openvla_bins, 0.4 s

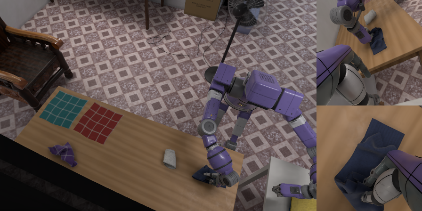R 300 435 1312, -73 -4 68, 49 66 56, 3, tips 14 33 126, 25 51 126, 6 52 125, -10 43 56. L 659 466 1146, -1 52 85, 98 16 -8, 24, tips 15 -19 124, 15 -74 125, 7 -43 74, -10 -40 66. Base. Camera 2184, 1 -52 -86

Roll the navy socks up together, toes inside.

135 129 125 129 123 122 0 128 128 128 128 128 128 128 128 128 128 128 128 128 128 128 128 128 128 64 128 128 128 128 128 128 128 128 128 128 128 128 128 128 128
